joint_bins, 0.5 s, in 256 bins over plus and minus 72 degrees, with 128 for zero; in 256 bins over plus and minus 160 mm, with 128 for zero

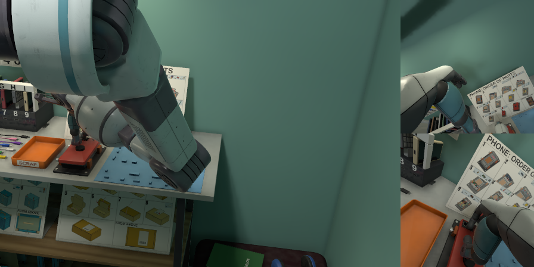R joints 43 20 -54 98 5 -85 64, 666 0 39, -2 1 -100, 98 -19 -2, 9, tips 24 37 133, 27 78 133, 9 55 93. L joints 88 23 -55 101 47 -105 58, 725 -4 508, 0 0 -100, -100 0 0, 119, tips 22 14 152, 30 -130 154, 6 -130 154. Torso joints 553. Camera -634 -375 707, 91 -1 -42, 2 -100 7

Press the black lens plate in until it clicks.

128 129 129 134 127 124 128 20 128 128 128 128 129 130 128 128 128 128 128 128 128 128 128 128 255 128 128 128 128 128 128 128 128 128 128
